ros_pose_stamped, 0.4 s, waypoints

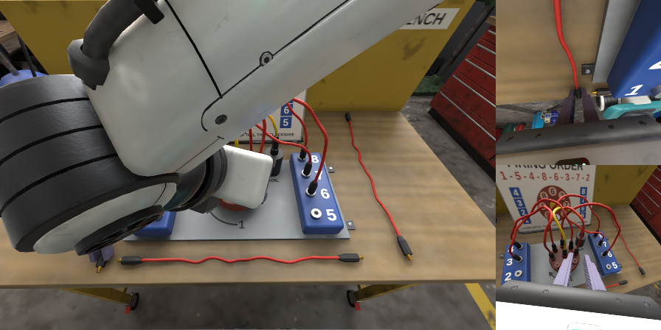R 368 5 229, 62 -26 -74, -35 -94 3, 27. L 286 325 19, -64 -7 -77, 11 -99 0, 16. Base. Head 0 50. Camera 147 0 492, 64 0 -77, 0 -100 0
right_pose: {position: {x: 0.3684, y: 0.0050, z: 0.2292}, orientation: {x: 0.918, y: -0.162, z: 0.354, w: 0.078}}
right_gripper: {position: 0.0265}
left_pose: {position: {x: 0.2856, y: 0.3252, z: 0.0186}, orientation: {x: 0.938, y: 0.052, z: -0.341, w: 0.017}}
left_gripper: {position: 0.0162}
base: {forward: 0.0000, left: 0.0000, turn_left: 0.000}
head: {pan: 0.000, tilt: 0.874}

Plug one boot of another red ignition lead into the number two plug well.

right_pose: {position: {x: 0.3553, y: -0.0032, z: 0.3032}, orientation: {x: 0.948, y: -0.188, z: 0.238, w: 0.100}}
left_pose: {position: {x: 0.2964, y: 0.3153, z: 0.0609}, orientation: {x: 0.962, y: -0.040, z: -0.264, w: 0.055}}
left_gripper: {position: 0.0002}
